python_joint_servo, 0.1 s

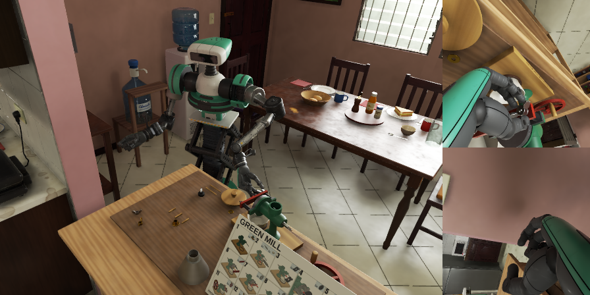R joints 17 13 -19 111 -42 -55 162, 621 -211 181, 97 24 11, 26 -89 -36, 19, tips 17 23 106, 17 70 107, 6 44 74, -10 40 66, -22 39 59. L joints 107 55 -120 83 43 -68 -68, 619 511 140, 49 87 -3, -13 11 99, 20, tips 16 -28 125, 24 -63 126, 6 -63 125, -10 -43 56, -22 -42 51. Torso joints 250. Base. Camera 1707 751 1026, -79 -32 -52, -39 92 4
right.servo_j([0.291, 0.225, -0.325, 1.935, -0.732, -0.955, 2.832])
right.gripper.move(0.019)
right.move_thumb(0.017, 0.023, 0.106)
right.move_index(0.017, 0.070, 0.107)
right.move_middle(0.006, 0.044, 0.074)
right.move_ring(-0.010, 0.040, 0.066)
right.move_little(-0.022, 0.039, 0.059)
left.servo_j([1.867, 0.966, -2.103, 1.449, 0.752, -1.187, -1.186])
left.gripper.move(0.020)
left.move_thumb(0.016, -0.028, 0.125)
left.move_index(0.024, -0.063, 0.126)
left.move_middle(0.006, -0.063, 0.125)
left.move_ring(-0.010, -0.043, 0.056)
left.move_little(-0.022, -0.042, 0.051)
torso.move(0.250)
base.move(0.000, 0.000, 0.000)

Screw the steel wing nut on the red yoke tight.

right.move_thumb(0.017, 0.023, 0.107)
right.move_little(-0.021, 0.039, 0.059)
left.servo_j([1.867, 0.966, -2.103, 1.449, 0.751, -1.187, -1.185])
left.gripper.move(0.045)
left.move_thumb(0.015, -0.016, 0.124)
left.move_index(0.023, -0.077, 0.126)
left.move_middle(0.006, -0.077, 0.125)
left.move_ring(-0.010, -0.042, 0.060)
left.move_little(-0.022, -0.040, 0.056)
